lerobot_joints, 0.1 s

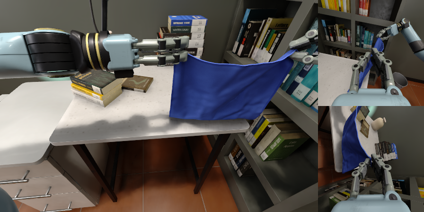R joints 33 -10 95 56 -100 60, 529 27 1002, 11 90 -42, 47 32 82, 3. L joints -32 55 138 -23 1 -107, 388 202 1005, 78 -62 -2, -62 -78 13, 3. Torso joints 417. Head 40 41. Camera 139 55 1101, 58 49 -66, 64 -77 0
{"right_j1.pos": 32.7, "right_j2.pos": -10.1, "right_j3.pos": 95.2, "right_j4.pos": 55.7, "right_j5.pos": -99.6, "right_j6.pos": 59.9, "right_grip.pos": 2, "left_j1.pos": -31.7, "left_j2.pos": 55.4, "left_j3.pos": 138.4, "left_j4.pos": -23.0, "left_j5.pos": 0.7, "left_j6.pos": -107.0, "left_grip.pos": 3, "t1.pos": 416.7, "pan.pos": 40.0, "tilt.pos": 41.0}

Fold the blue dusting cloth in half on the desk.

{"right_j1.pos": 30.8, "right_j2.pos": -9.6, "right_j3.pos": 96.9, "right_j4.pos": 56.0, "right_j5.pos": -99.6, "right_j6.pos": 59.1, "right_grip.pos": 0, "left_j1.pos": -31.9, "left_j2.pos": 59.9, "left_j3.pos": 137.8, "left_j4.pos": -43.8, "left_j5.pos": 5.0, "left_j6.pos": -89.1, "left_grip.pos": 0, "t1.pos": 416.6, "pan.pos": 40.0, "tilt.pos": 41.0}
